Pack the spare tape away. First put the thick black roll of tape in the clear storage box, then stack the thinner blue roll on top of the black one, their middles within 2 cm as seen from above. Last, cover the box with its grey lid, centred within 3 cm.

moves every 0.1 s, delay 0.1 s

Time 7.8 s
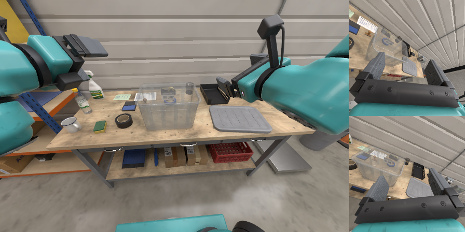C540 R543532333483515597583450522094 L446525329530520593577438488094

hold
L497501502498499495500
L493502506495498487500
L489503511491497479500
L485503514488495471497
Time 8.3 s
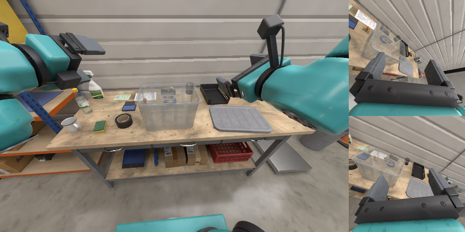C540 R543532333483515597583450522094 L443526332532521592565424495094

L484504516487494467500
L484504516487493465500
L484504517488493465500
L484504517488493465500
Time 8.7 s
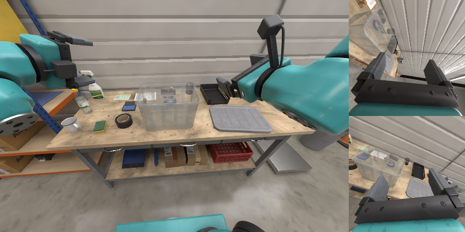C540 R543532333483515597583450522094 L437527338534523591524404515091

L486504518489493464500
L486504519489492464497
L486504518490492465500
L487504518491492464500
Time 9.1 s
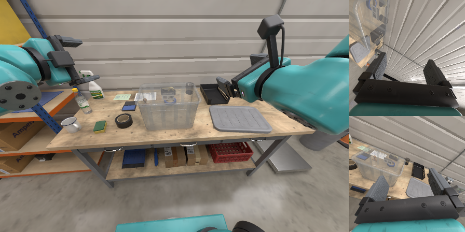C540 R543532333483515597583450522094 L431529346536519591469410531088

L488505518491492464500
L489506519491491464497
L489506519492491464500
L489507519492491464500
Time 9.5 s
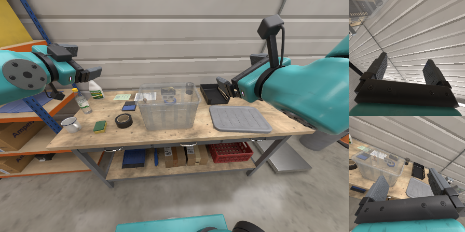C540 R543532333483515597583450522094 L427532354533513593423446535085

L490507518493491465500
L491507516494491467500
L493508516494491468500
L493509517494491467497
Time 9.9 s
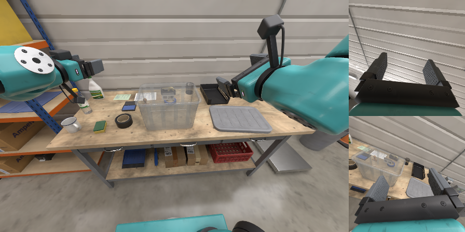C540 R543532333483515597583450522094 L423535363525507597403504525085

L493511518493490464500
L493511517494489464500
L494512517494489464500
L494513517494489464500
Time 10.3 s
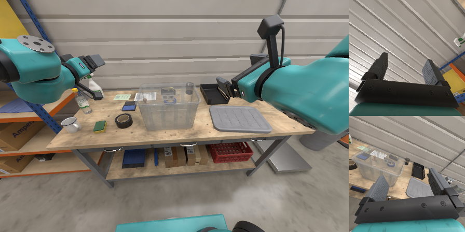C540 R543532333483515597583450522094 L421539370514507599414550509082

L495514517494489464497
L496515516494488464500
L496516515495487465500
L497517515495487465500
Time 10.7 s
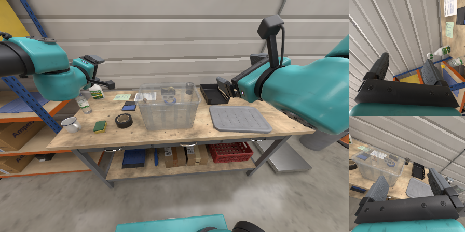C540 R543532333483515597583450522094 L419545377502512599454588490079

L497518514494487465500
L498520514494486465500
L499521513494486465497
L499522513494485466500
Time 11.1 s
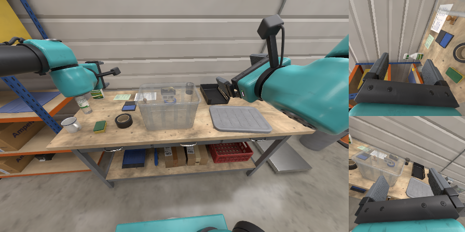C540 R543532333483515597584450522094 L418553384490524597510597477079

L499522512493485466500
L501525512493485466500
L500527511492484467500
L502531511491483467500
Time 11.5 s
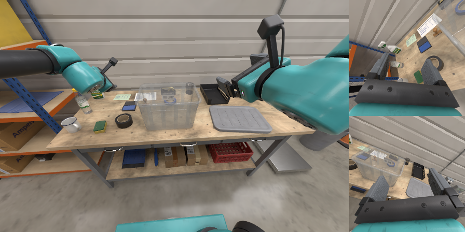C540 R543532333483515597584450522094 L418564389485542590562575475076

L501534511491483468500
L503540512489483469500
L503546511488483471500
L504551510487484475500
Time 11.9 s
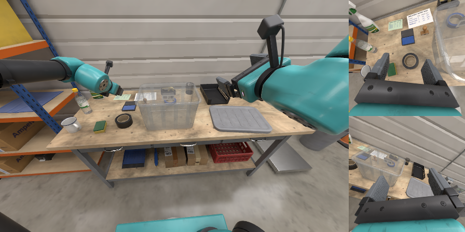C540 R543532333483515597584450522094 L419580394489563577594532487076

L503553508487487480500
L503556506487491485500
L503554503488494490500
L502553502490497494500
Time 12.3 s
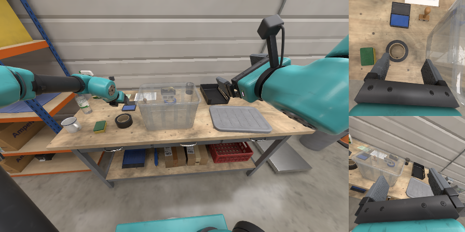C540 R543532333483515597583450522094 L420604398496579561600504502076

L501547500491499497500
L501535500493500499500
L501522500496500499500
L500511499
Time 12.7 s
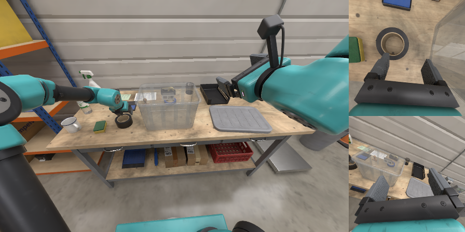C540 R543532333483515597583450522094 L421622398498586551600500503076

hold
hold
hold
L499508509
L499518517500500501500
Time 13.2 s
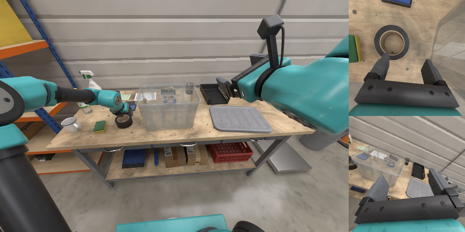C540 R543532333483515597583450522094 L420624398499586550600499503076

L498527522
L498530522
L498532517
L499528511
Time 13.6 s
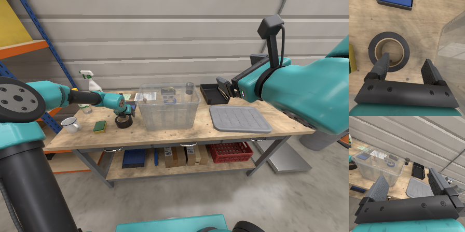C540 R543532333483515597583450522094 L420634406498587550600500503076

L499524505
L500519502
L500510500
L500503500
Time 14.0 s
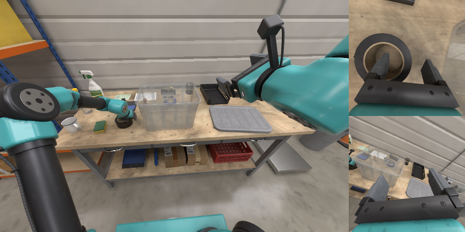C540 R543532333483515597583450522094 L420645410498587550600500504076

hold
L500500500500500500460
L500499500500500500460
L500500500500500500460
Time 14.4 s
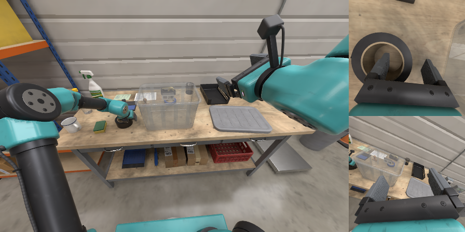C540 R543532333483515597583450522094 L420646409498587550600500503071

L500500500500500500460
L500500500500500500460
L500500500500500500460
L500500500500500500461
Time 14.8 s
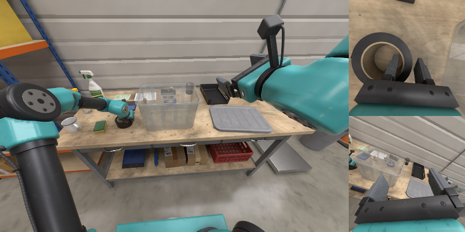C540 R543532333483515597583450522094 L420646409498587550600500503035

hold
hold
hold
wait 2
L500488500
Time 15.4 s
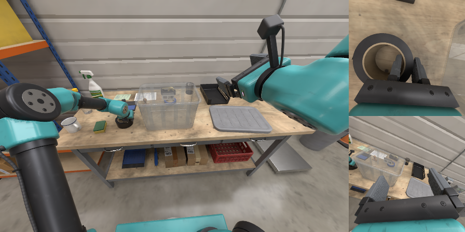C540 R543532333483515597583450522094 L420646409498587550600500503026

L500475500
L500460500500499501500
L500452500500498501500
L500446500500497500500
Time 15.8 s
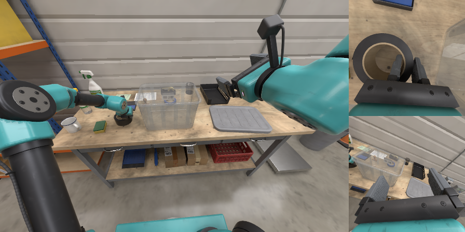C540 R543532333483515597583450522094 L420636409498587550600500504026

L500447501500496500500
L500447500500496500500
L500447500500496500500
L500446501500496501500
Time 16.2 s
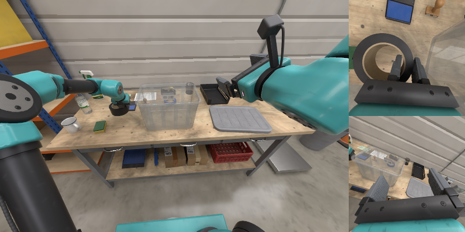C540 R543532333483515597583450522094 L420610409495587550599500510026

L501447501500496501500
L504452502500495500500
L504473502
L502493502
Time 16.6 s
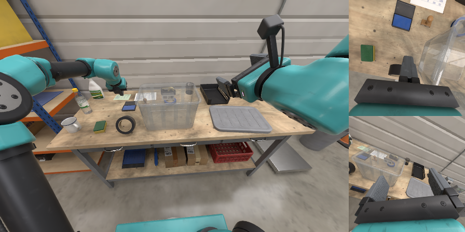C540 R543532333483515597583450522094 L420589410492587549599500516000

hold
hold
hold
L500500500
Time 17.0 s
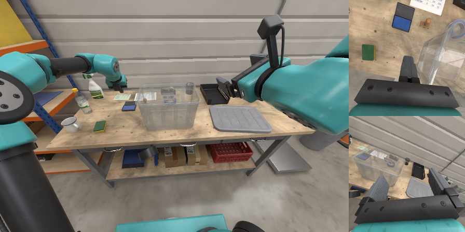C540 R543532333483515597583450522094 L421588410491587549599501517000

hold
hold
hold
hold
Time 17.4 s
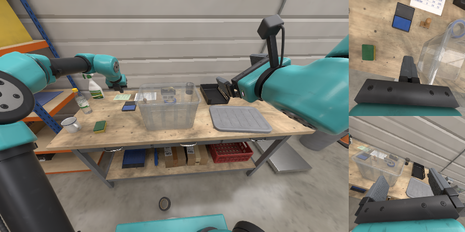C540 R543532333483515597583450522094 L421588410491587549599501517000

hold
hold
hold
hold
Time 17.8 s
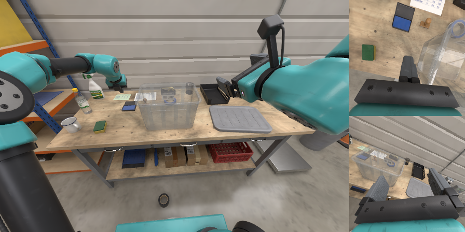C540 R543532333483515597583450522094 L421588410491587549599501517000

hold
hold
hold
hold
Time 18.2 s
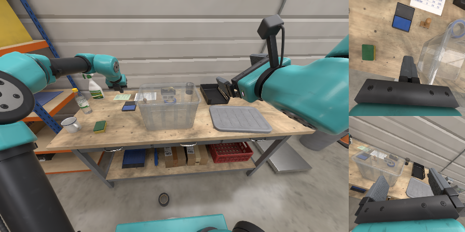C540 R543532333483515597583450522094 L421588410491587549599501517000

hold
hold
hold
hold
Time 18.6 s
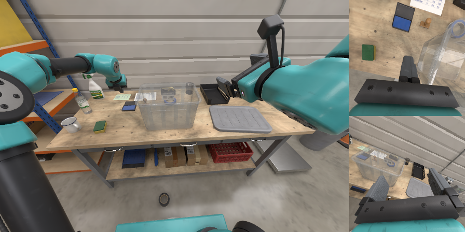C540 R543532333483515597583450522094 L421588410491587549599501517000

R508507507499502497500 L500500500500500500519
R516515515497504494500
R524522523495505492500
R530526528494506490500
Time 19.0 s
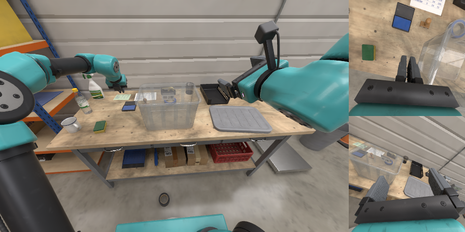C540 R546536336487518598582446521094 L421588410491587549599501517011

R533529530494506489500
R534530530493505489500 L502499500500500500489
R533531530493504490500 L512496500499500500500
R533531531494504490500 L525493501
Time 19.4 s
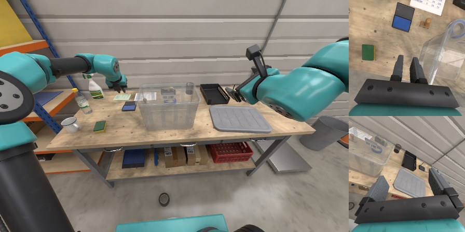C540 R560548349498528596574436520094 L421587410491587549599500517016

R533530531494503491500 L538491501498501500510
R533530531494502491500 L547489501498502500520
R533531530494501491500 L552489502498502500500
R532531529495499492500 L553490502497501499517
